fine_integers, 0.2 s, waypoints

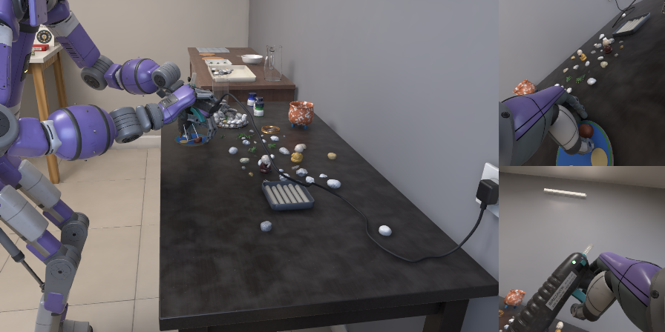R 506 -152 187, 79 43 -44, 50 -2 87, 26, tips 15 18 124, 22 62 124, 5 57 124, -13 67 121. L 505 95 20, 0 0 -100, -97 26 0, 40, tips 15 -16 125, 24 -70 126, 6 -71 126, -10 -41 63. Base. Camera 401 -1267 506, 18 90 -39, 98 -18 3
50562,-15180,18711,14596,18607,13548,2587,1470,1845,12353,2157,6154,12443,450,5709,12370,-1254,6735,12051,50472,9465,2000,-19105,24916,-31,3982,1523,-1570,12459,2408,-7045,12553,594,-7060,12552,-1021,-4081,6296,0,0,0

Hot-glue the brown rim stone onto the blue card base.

50534,-15199,18747,14613,18621,13535,1077,1573,2733,12267,2104,5800,12419,452,5717,12368,-1255,6697,12040,50614,9342,4218,-19102,24913,-43,3672,1522,-1781,12459,2407,-7285,12553,607,-7312,12551,-1022,-4015,6580,25,-15,0
